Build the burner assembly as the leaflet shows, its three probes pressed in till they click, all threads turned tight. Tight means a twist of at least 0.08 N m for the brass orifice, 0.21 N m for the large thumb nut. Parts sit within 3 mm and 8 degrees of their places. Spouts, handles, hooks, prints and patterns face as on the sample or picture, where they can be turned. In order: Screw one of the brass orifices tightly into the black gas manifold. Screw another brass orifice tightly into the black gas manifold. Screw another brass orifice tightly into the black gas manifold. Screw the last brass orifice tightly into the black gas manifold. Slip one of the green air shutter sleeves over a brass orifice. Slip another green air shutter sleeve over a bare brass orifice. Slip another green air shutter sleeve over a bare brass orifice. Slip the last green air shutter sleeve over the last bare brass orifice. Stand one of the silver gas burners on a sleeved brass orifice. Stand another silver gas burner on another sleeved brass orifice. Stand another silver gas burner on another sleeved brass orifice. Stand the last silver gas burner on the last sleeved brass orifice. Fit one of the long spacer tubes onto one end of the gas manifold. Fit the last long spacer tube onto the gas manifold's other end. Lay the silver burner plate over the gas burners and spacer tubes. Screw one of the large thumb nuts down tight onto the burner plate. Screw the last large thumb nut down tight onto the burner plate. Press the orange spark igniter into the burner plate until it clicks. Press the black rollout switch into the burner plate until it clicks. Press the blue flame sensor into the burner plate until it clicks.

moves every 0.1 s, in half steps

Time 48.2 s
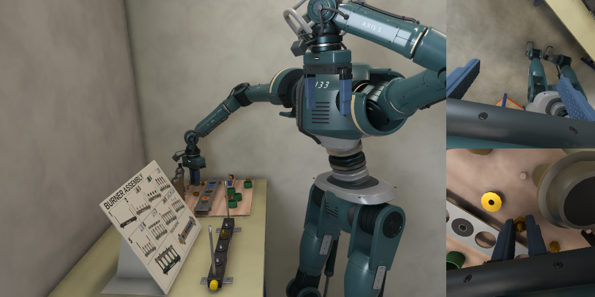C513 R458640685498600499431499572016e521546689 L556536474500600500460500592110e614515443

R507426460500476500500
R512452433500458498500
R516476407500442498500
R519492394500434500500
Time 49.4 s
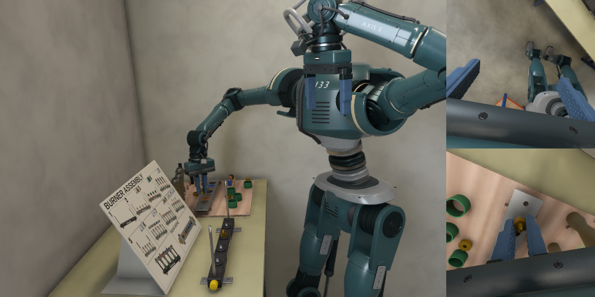C513 R470631621500600499416499446016e510549681 L556536474500600500460500592110e614515443

R522504388500430498500
R520502390500430500500
R520500388498430500500
R522502388498432500500
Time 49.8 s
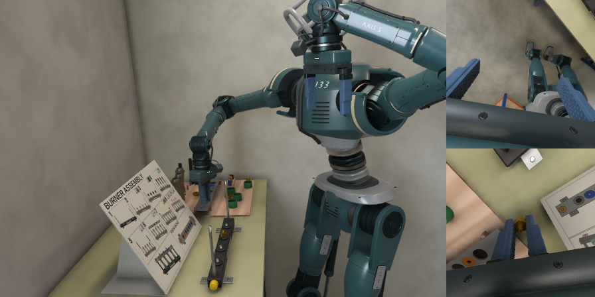C513 R475632597501600499454499411016e498555667 L556536474500600500460500592110e614515443

R520502388500432500500
R520502388500432500500e453514406
R520502390500432500500
R522500388498430500500
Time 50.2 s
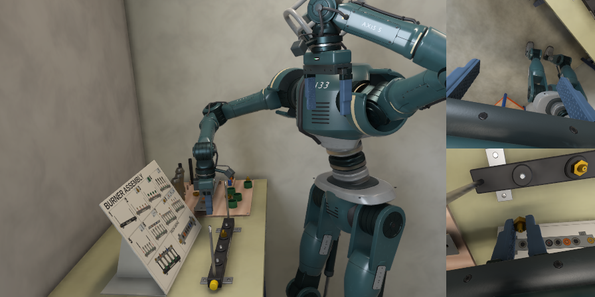C513 R479633573501600499504499400016e488559648 L556536474500600500460500592110e614515443

R522500388498430500500
R522502388500432500500
R522502388500432500500
R522502390498432500500
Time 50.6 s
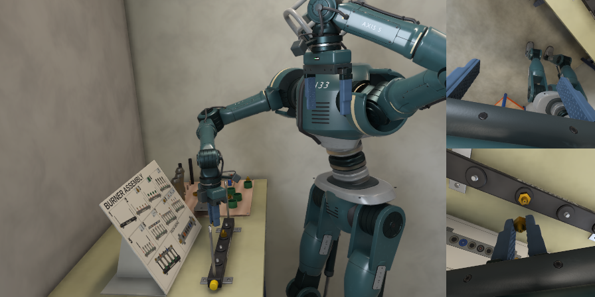C513 R483633552501600500547499412016e484561625 L556536474500600500460500592110e614515443

R521500396498434500500
R518502408498442500500
R511508439500462500500
R506516473500482500500
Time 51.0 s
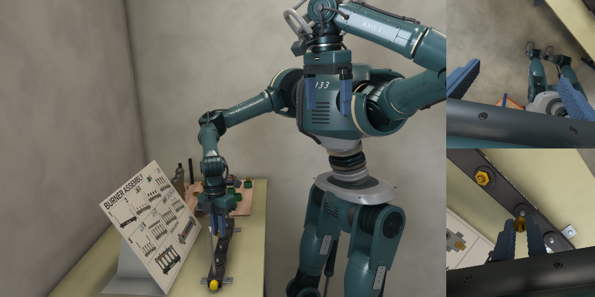C513 R487634533502600500579499438016e486561606 L556536474500600500460500592110e614515443

R502514492498494500500
hold
R500500500500500500500
R500500500
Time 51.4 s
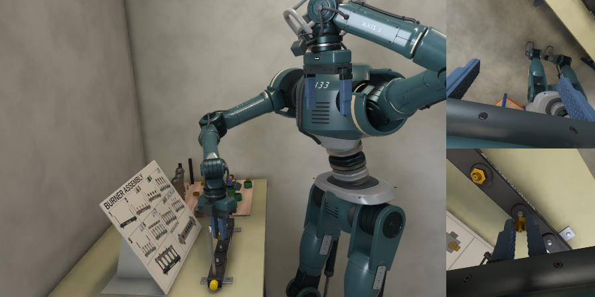C513 R487636532502600499580498440016e486562605 L556536474500600500460500592110e614515443

hold
hold
R500510502
R500520502500500502500
R500528500
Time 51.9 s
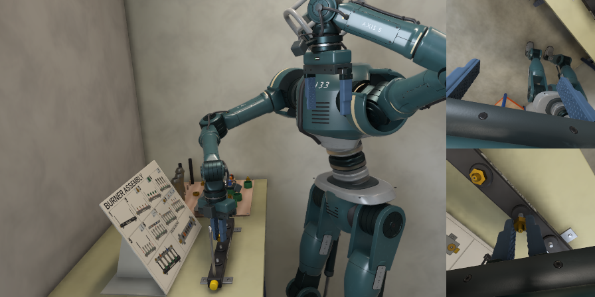C513 R487638532501600499580499440016e487563605 L556536474500600500460500592110e614515443

R500528500
R500524500
R500516500
R500508500
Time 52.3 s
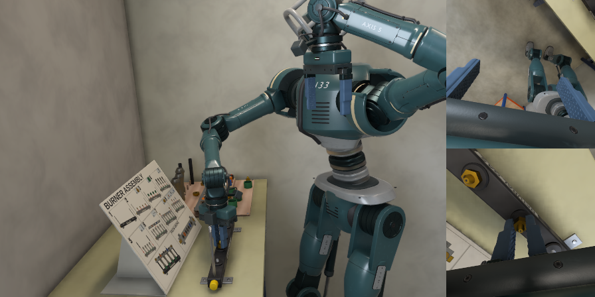C513 R487643532501600499580499440016e488566604 L556536474500600500460500592110e614515443

hold
hold
R500502500502544500500
R500502500502588500500
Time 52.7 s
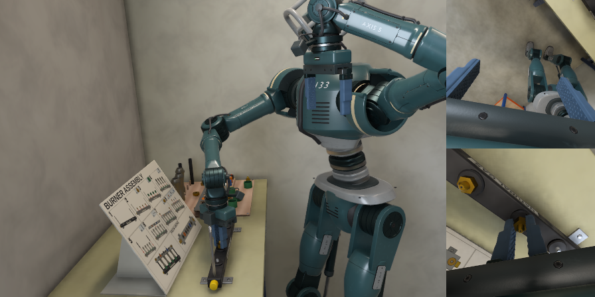C513 R487643532501600500572499431016e488566604 L556536474500600500460500592110e614515443

R500502500500606500500
R500502500500608500500
R500502500500610500500
R500502500500610500500
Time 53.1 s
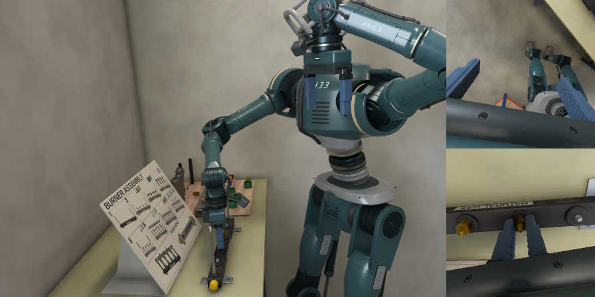C513 R487643532501600499492500400016e489569605 L556536474500600500460500592110e614515443

R500502502500610500500
R500502502500608500500
R500502502502608500500
R500502500502608500500
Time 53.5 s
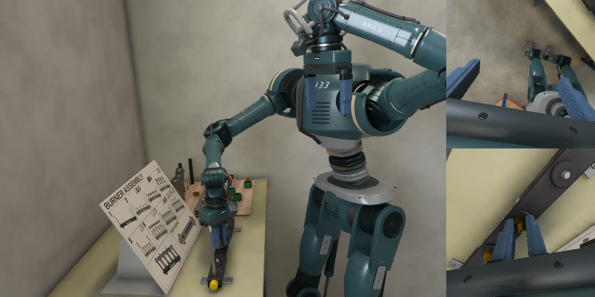C513 R487643532501600499424500435016e490572605 L556536474500600500460500592110e614515443

R502502500500610500500
R502502500500610498500
R502502502500608498500
R502502500500606498500
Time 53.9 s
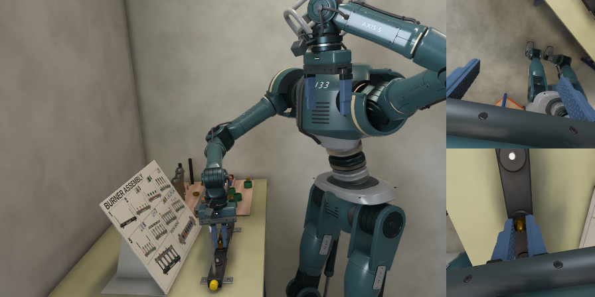C513 R487643532501600498400501510016e491576606 L556536474500600500460500592110e614515443

R502502500502608498500e514524501
R502502500502608498500
R502502500500608498500
R502502500500608498500
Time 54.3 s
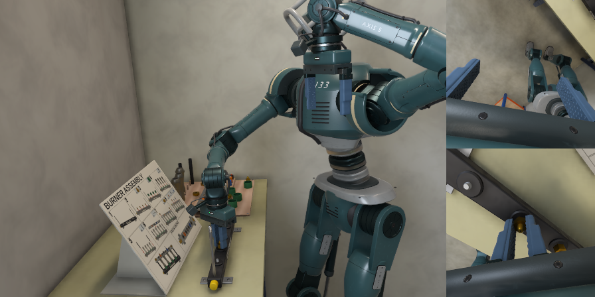C513 R486643532501600498438502578016e494580607 L556536474500600500460500592110e614515443

R502502500500608498500
R502502500500608498500
R502502500502608498500
R502502500502606498500
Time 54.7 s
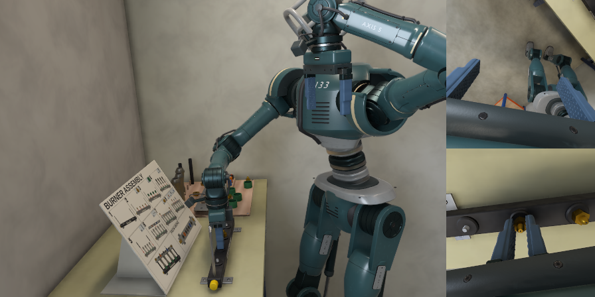C513 R486643532500600499512501599016e497585607 L556536474500600500460500592110e614515443

R502502500500606498500e523528497
R502502500500602498500
R502502500502574498500
R502502500500540498510
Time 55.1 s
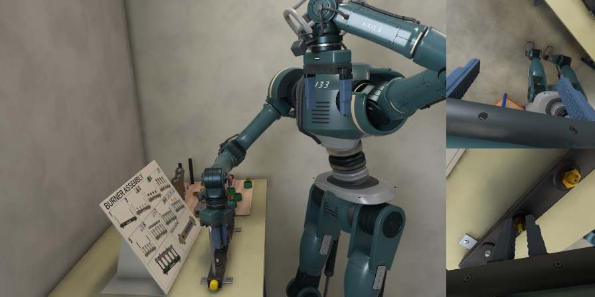C513 R486643532500600499565501576016e501589606 L556536474500600500460500592110e614515443

R502502500500518500509
R502502500
hold
R500500500500492498500
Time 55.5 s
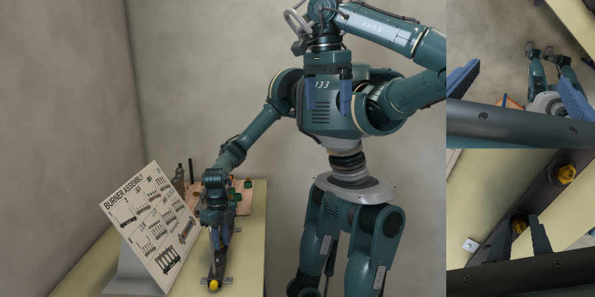C513 R487643532500600499571501571025e502590606 L556536474500600500460500592110e614515443

R500498500500454500500
R498498500500416500500
R498498500500396500500
R498500502498392500500
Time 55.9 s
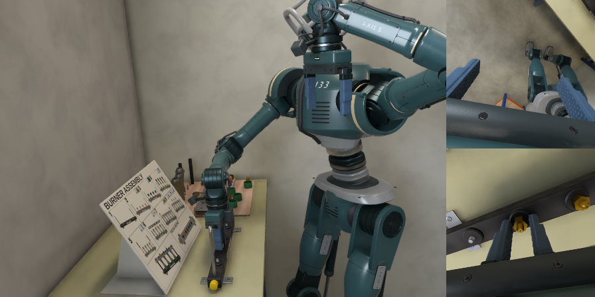C513 R487643532501600499517501598025e499586606 L556536474500600500460500592110e614515443

R500500502498392500500
R500500500498394500500
R500500498500392500500
R500500500500392500500
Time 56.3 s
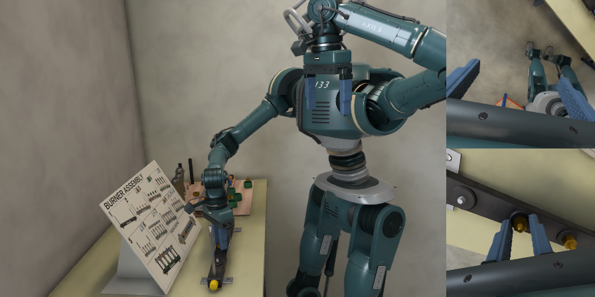C513 R487643532501600499442501581025e495581607 L556536474500600500460500592110e614515443

R500500500498394500500
R500500502498394500500
R500500500500392500500
R500498500500392500500
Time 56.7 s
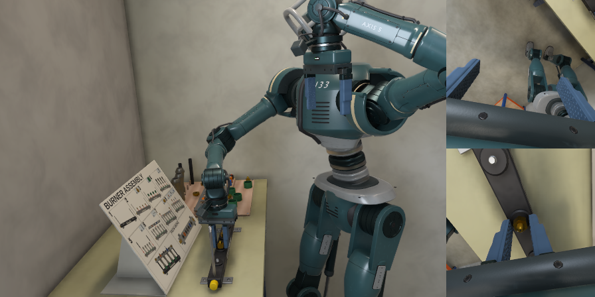C513 R487643532501600499401501516025e492577606 L556536474500600500460500592110e614515443

R500498498498392500500e492486498
R500500500498392500500
R500500500500394500500
R498500500500394500500
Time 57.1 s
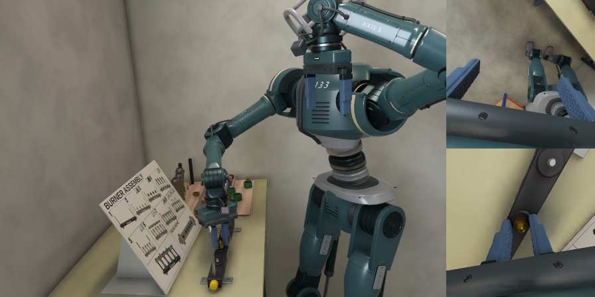C513 R487643532501600500419501441025e490573606 L556536474500600500460500592110e614515443

R500500500500392500500
R500500500500392500500
R500498500500392500500
R500500500498394500500
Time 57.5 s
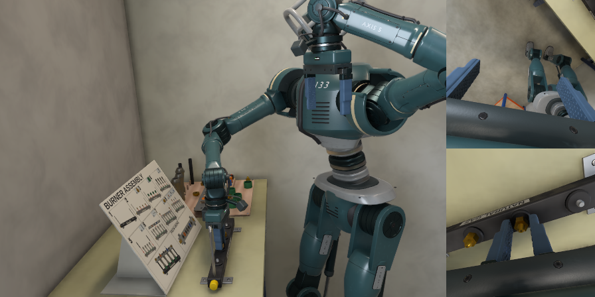C513 R487643532501600500485500401025e489569605 L556536474500600500460500592110e614515443

R500500500498392500500
R498500500500392500500
R500500500500392500500
R500500500500394500500
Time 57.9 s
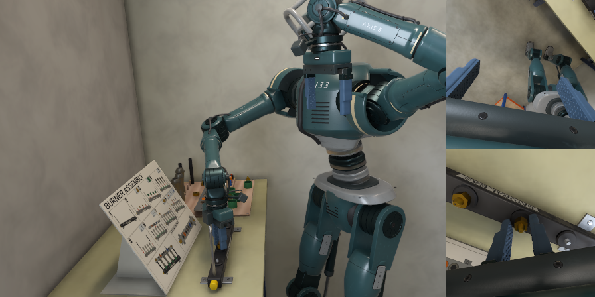C513 R487643533501600499560499420025e488566604 L556536474500600500460500592110e614515443

R500500500500392500500
R500500500500398500500
R498500500500426500500
R500500500500460500475
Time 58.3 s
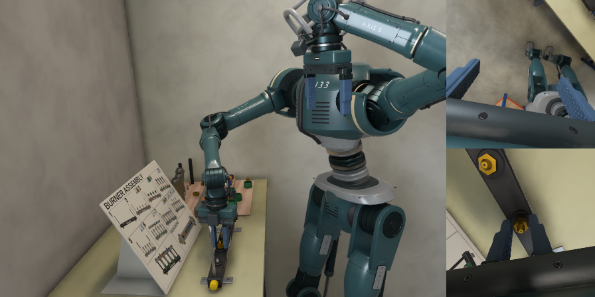C513 R486643532501600499595499470025e487564603 L556536474500600500460500592110e614515443

R500500500500484500500
hold
hold
hold
hold
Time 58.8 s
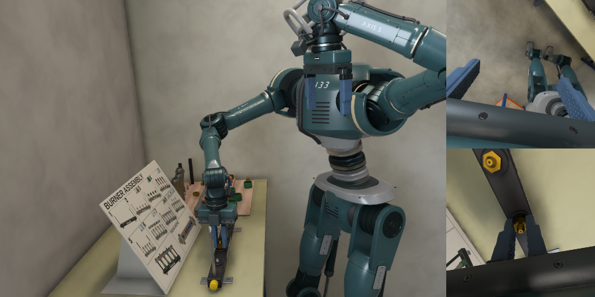C513 R487643532501600499597499474016e487563603 L556536474500600500460500592110e614515443

R500500500500544500500
R500500500500588500500
R500500500500606500500e505518505
R500500500500606500500
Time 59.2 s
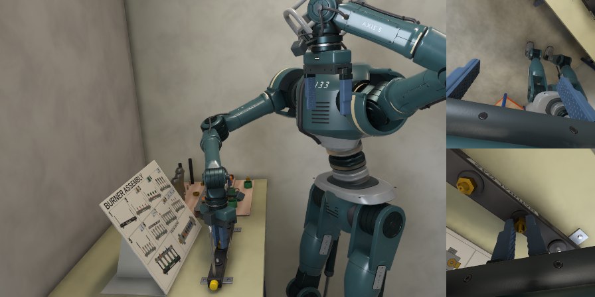C513 R487643532501600499564499424016e488565604 L556536474500600500460500592110e614515443

R500500500500608500500
R500500500500608500500
R500500500500608500500
R500500500500608498500
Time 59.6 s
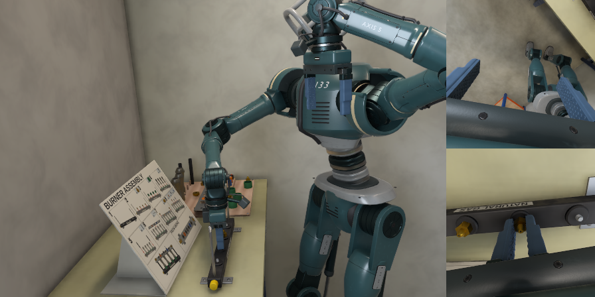C513 R487643532501600499491499400016e489569605 L556536474500600500460500592110e614515443

R500500500500606498500
R500500502502608500500
R500500502502608500500
R500500502502608500500
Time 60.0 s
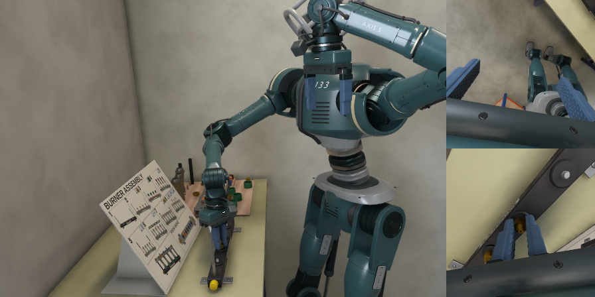C513 R487643532501600499429500429016e490572605 L556536474500600500460500592110e614515443

R500500502502608500500
R500500502500606498500
R502500502500608498500e511524505
R502500502502608498500
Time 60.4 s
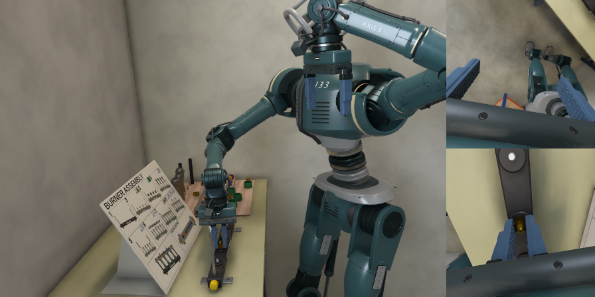C513 R486643532501600498401501511016e492576606 L556536474500600500460500592110e614515443

R502500502502606498500
R502500502502606498500
R502500502502608498500
R502500502502608498500
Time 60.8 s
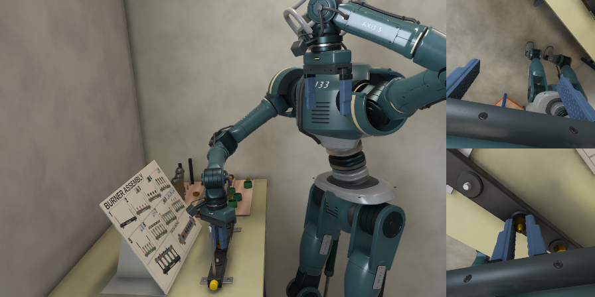C513 R486643532501600498437502578016e494580607 L556536474500600500460500592110e614515443

R502502502502608498500
R502502502502608498500
R502502500502608498500
R502502500502608498500
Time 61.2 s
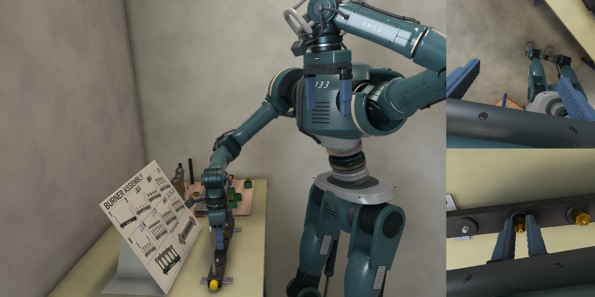C513 R486643532501600499512501599016e497584607 L556536474500600500460500592110e614515443

R504502501500606500500e521528498
R504502501502600500500
R504502501502572498500
R504502501500540498510
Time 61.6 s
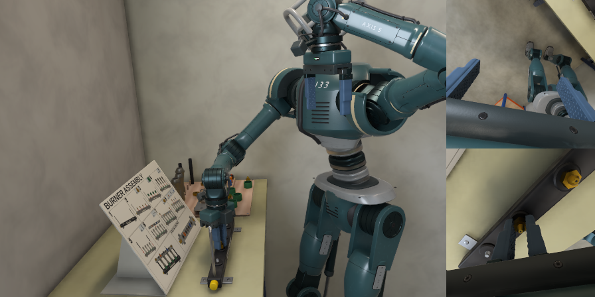C513 R486643532500600499567501574016e501589606 L556536474500600500460500592110e614515443

R502502500500518498509
R502500500
hold
R500498500500492500500
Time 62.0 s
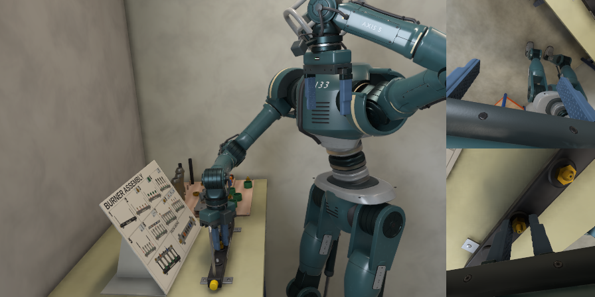C513 R487643532501600499571500571025e501590606 L556536474500600500460500592110e614515443

R500500500500456500500
R500500500500416500500
R500500500500396500500
R498500500498392500500
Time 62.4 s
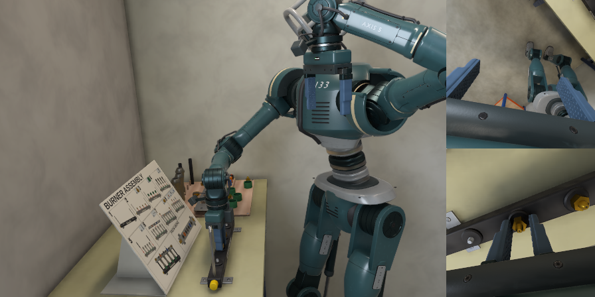C513 R487643532501600499518501598025e498586606 L556536474500600500460500592110e614515443

R498500500498392500500
R500500500498392500500
R500500498498392500500
R500500500500392500500
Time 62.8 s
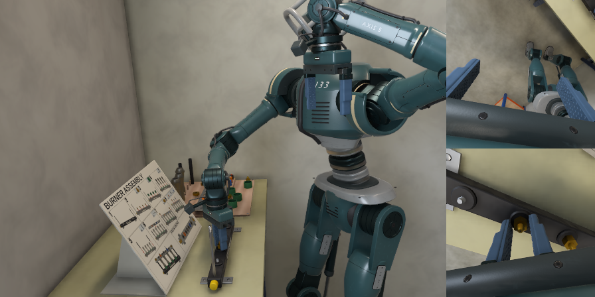C513 R487643532501600499442502582025e495581607 L556536474500600500460500592110e614515443

R500500500500394500500
R500500500498392500500
R500498500498392500500
R500500500500392500500e492486498
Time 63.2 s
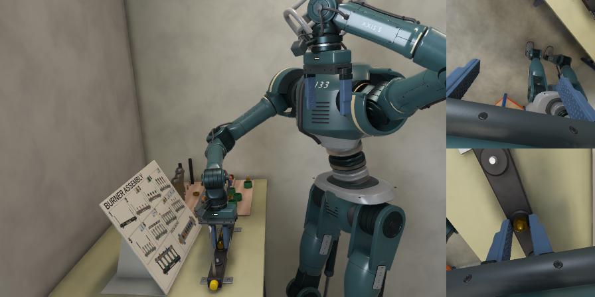C513 R487643532501600499401502516025e492576606 L556536474500600500460500592110e614515443

R500500500500394500500
R500500500500392500500
R500498500498392500500
R500500500498392500500
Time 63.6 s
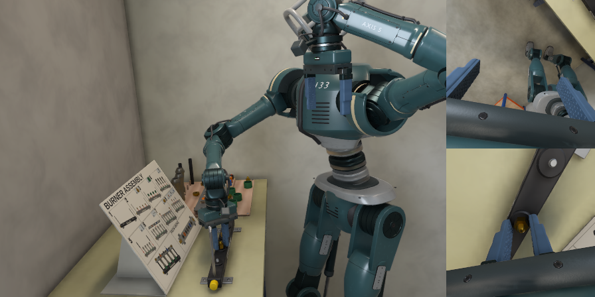C513 R487643533501600499419501441025e490573606 L556536474500600500460500592110e614515443

R498500500500394500500
R500500500500394500500
R500498498500392500500
R500500500500392500500
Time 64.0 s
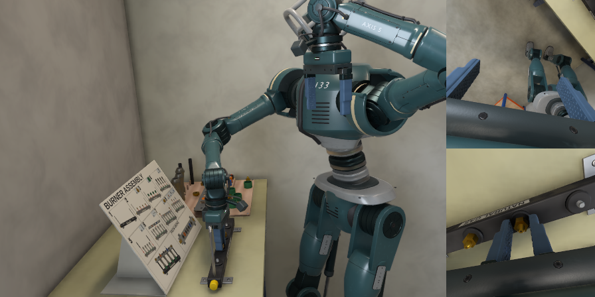C513 R487643532501600500485500401025e489569605 L556536474500600500460500592110e614515443

R500500500500392500500
R500500500500392500500
R500500500500392500500
R500500500500394500500
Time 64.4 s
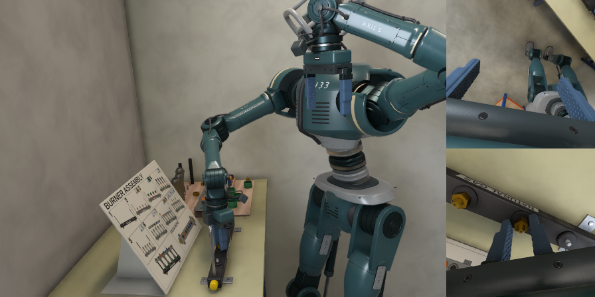C513 R487643533500600500560500420025e488566604 L556536474500600500460500592110e614515443

R500500500500394500500
R498500500500398500500
R498500500500426500500
R500500500500460500500
